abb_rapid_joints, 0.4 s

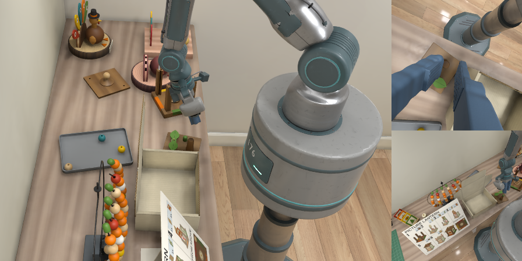R joints 46 53 123 -17 24 -21, 239 -263 161, -31 15 -94, 17 98 10, 22. Torso joints 426. Base. Camera 734 757 1218, -32 -64 -70, -93 35 10
MoveAbsJ [46.4,52.7,123.3,-17.3,24.0,-20.6], vmax, fine, tool0;
g_MoveTo 22.2;
Set_torso [425.6];
Set_base [0.0,0.0,0.0];

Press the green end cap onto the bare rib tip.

MoveAbsJ [51.3,63.4,116.6,-25.4,16.7,-26.3], vmax, fine, tool0;
Set_base [0.1,0.1,0.0];
